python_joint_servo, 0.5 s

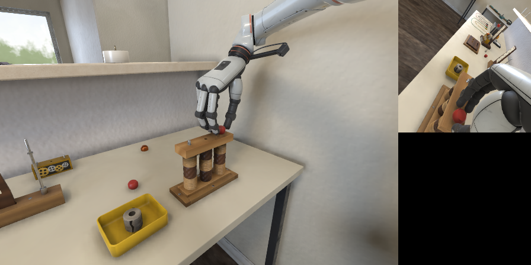R joints 26 16 82 -5 117 -153, 549 -111 181, 3 -1 -100, 7 100 -1, 33, tips 21 39 176, 34 93 178, 9 94 178, -14 57 94, -31 56 84. Torso joints 347. Base. Camera 186 276 360, 72 -60 -36, -65 -76 -1
arm.servo_j([0.458, 0.288, 1.430, -0.083, 2.034, -2.668])
arm.gripper.move(0.033)
arm.move_thumb(0.021, 0.039, 0.176)
arm.move_index(0.034, 0.093, 0.178)
arm.move_middle(0.009, 0.094, 0.178)
arm.move_ring(-0.014, 0.057, 0.094)
arm.move_little(-0.031, 0.056, 0.084)
torso.move(0.347)
base.move(0.000, 0.000, 0.000)

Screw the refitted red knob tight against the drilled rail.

arm.servo_j([0.433, 0.364, 1.332, -0.229, 2.220, -2.880])
arm.gripper.move(0.032)
arm.move_thumb(0.021, 0.040, 0.176)
arm.move_middle(0.009, 0.093, 0.178)
arm.move_ring(-0.014, 0.058, 0.094)
arm.move_little(-0.030, 0.056, 0.084)
